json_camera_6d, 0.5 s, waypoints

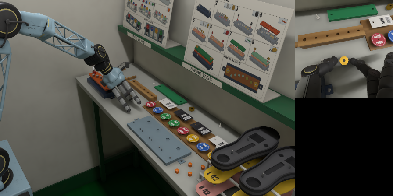R -96 -16 1525, 51 64 57, 30 48 -82, 36, tips 0 -31 176, 30 123 159, 0 28 178, -30 125 156. Base. Camera 783, -1 -86 -51
{"arm": {"position": [-0.096, -0.016, 1.525], "rotation": [0.802, -0.594, -0.053, 0.304, 0.483, -0.821], "gripper": 0.036, "thumb": [0.000, -0.031, 0.176], "index": [0.030, 0.123, 0.159], "middle": [0.000, 0.028, 0.178], "ring": [-0.030, 0.125, 0.156]}, "base": [0.000, 0.000, 0.000]}

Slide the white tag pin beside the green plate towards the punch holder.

{"arm": {"position": [-0.090, -0.040, 1.521], "rotation": [0.802, -0.594, -0.053, 0.304, 0.483, -0.821], "gripper": 0.035, "thumb": [0.000, -0.030, 0.176], "index": [0.030, 0.126, 0.156], "middle": [0.000, 0.028, 0.178], "ring": [-0.030, 0.125, 0.156]}, "base": [0.000, 0.000, 0.000]}
